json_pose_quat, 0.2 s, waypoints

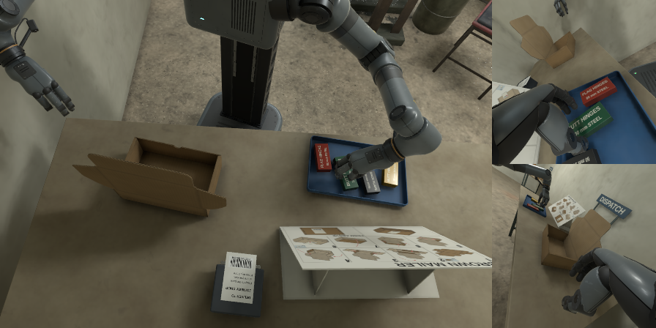R 506 -326 178, 7 17 -98, 39 90 19, 39, tips 17 19 123, 26 75 125, 6 75 124, -13 40 67. L 344 479 56, -1 0 -100, -52 85 1, 56, tips 17 -11 123, 27 -83 124, 6 -83 124, -13 -40 67. Base. Camera 839 282 921, -42 -11 -90, -34 94 5
{"right": {"position": [0.506, -0.326, 0.178], "rotation": [0.015, 0.204, 0.975, 0.092], "gripper": 0.039, "thumb": [0.017, 0.019, 0.123], "index": [0.026, 0.075, 0.125], "middle": [0.006, 0.075, 0.124], "ring": [-0.013, 0.040, 0.067]}, "left": {"position": [0.344, 0.479, 0.056], "rotation": [0.002, 0.272, -0.962, -0.002], "gripper": 0.056, "thumb": [0.017, -0.011, 0.123], "index": [0.027, -0.083, 0.124], "middle": [0.006, -0.083, 0.124], "ring": [-0.013, -0.040, 0.067]}, "base": [0.000, 0.000, 0.000]}

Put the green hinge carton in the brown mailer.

{"right": {"index": [0.026, 0.074, 0.125], "ring": [-0.013, 0.040, 0.066]}, "left": {"position": [0.342, 0.476, 0.031], "rotation": [0.003, 0.268, -0.964, -0.002]}}
